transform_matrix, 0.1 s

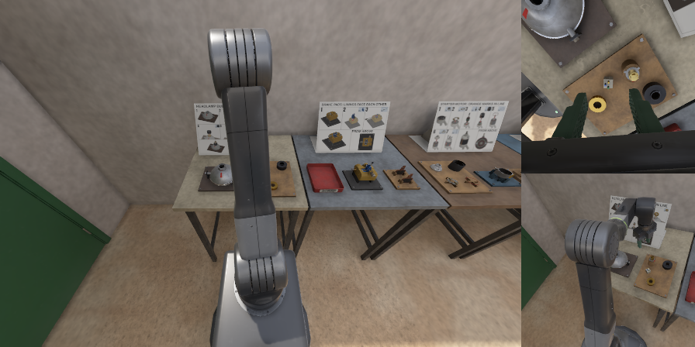R 596 16 1087, -1 1 -100, 86 -51 -1, 47. Camera -87 0 1537, 71 -1 -71, -1 -100 0
matrix: 0.506 0.862 -0.006 0.596 0.862 -0.506 0.005 0.016 0.001 -0.008 -1.000 1.087; gripper: 0.047

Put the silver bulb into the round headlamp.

matrix: 0.373 0.928 0.001 0.620 0.928 -0.373 -0.004 -0.016 -0.003 0.002 -1.000 1.049
